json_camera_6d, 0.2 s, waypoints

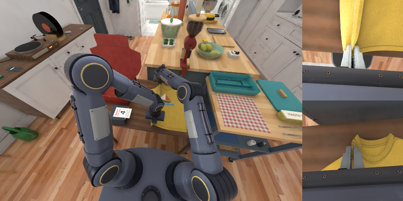R 84 -162 909, 7 16 98, 99 12 -9, 4. L 24 145 679, 0 60 80, 99 12 -10, 4. Base. Camera 688, 0 -61 -80
{"right": {"position": [0.084, -0.162, 0.909], "rotation": [0.137, -0.979, 0.152, 0.988, 0.124, -0.094], "gripper": 0.004}, "left": {"position": [0.024, 0.145, 0.679], "rotation": [0.158, -0.789, 0.594, 0.987, 0.124, -0.099], "gripper": 0.004}, "base": [0.000, 0.000, 0.000]}

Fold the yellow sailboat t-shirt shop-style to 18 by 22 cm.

{"right": {"position": [0.088, -0.174, 0.886], "rotation": [0.137, -0.979, 0.152, 0.988, 0.124, -0.095], "gripper": 0.005}, "left": {"position": [0.028, 0.132, 0.657], "rotation": [0.157, -0.788, 0.595, 0.988, 0.123, -0.098], "gripper": 0.006}, "base": [0.000, 0.000, 0.000]}
